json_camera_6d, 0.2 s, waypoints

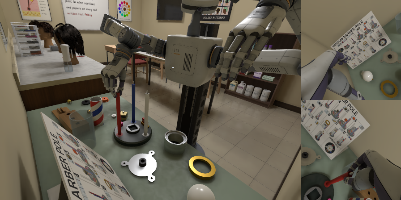R -130 -26 607, -3 91 42, -52 34 -79, 3, tips 17 34 125, 16 59 125, 7 45 69, -10 42 61, -22 41 56. L 202 -73 372, -5 90 44, 80 -23 56, 96, tips 15 12 123, 21 -106 124, 4 -106 125, -13 -107 122, -28 -104 102. Base. Camera 470, 5 -90 -44
{"right": {"position": [-0.130, -0.026, 0.607], "rotation": [0.856, 0.243, -0.457, -0.516, 0.342, -0.785], "gripper": 0.003, "thumb": [0.017, 0.034, 0.125], "index": [0.016, 0.059, 0.125], "middle": [0.007, 0.045, 0.069], "ring": [-0.010, 0.042, 0.061], "little": [-0.022, 0.041, 0.056]}, "left": {"position": [0.202, -0.073, 0.372], "rotation": [-0.603, -0.374, 0.705, 0.796, -0.228, 0.560], "gripper": 0.096, "thumb": [0.015, 0.012, 0.123], "index": [0.021, -0.106, 0.124], "middle": [0.004, -0.106, 0.125], "ring": [-0.013, -0.107, 0.122], "little": [-0.028, -0.104, 0.102]}, "base": [0.000, 0.000, 0.000]}

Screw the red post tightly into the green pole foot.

{"right": {"position": [-0.130, -0.026, 0.606], "rotation": [0.855, 0.244, -0.457, -0.517, 0.343, -0.784], "gripper": 0.000, "thumb": [0.020, 0.044, 0.121], "index": [0.017, 0.051, 0.122], "middle": [0.007, 0.045, 0.068], "ring": [-0.010, 0.042, 0.061], "little": [-0.021, 0.041, 0.055]}, "left": {"position": [0.202, -0.073, 0.372], "rotation": [-0.603, -0.374, 0.705, 0.796, -0.228, 0.560], "gripper": 0.096, "thumb": [0.015, 0.012, 0.123], "index": [0.021, -0.106, 0.124], "middle": [0.004, -0.106, 0.125], "ring": [-0.013, -0.107, 0.122], "little": [-0.028, -0.104, 0.102]}, "base": [0.000, 0.000, 0.000]}
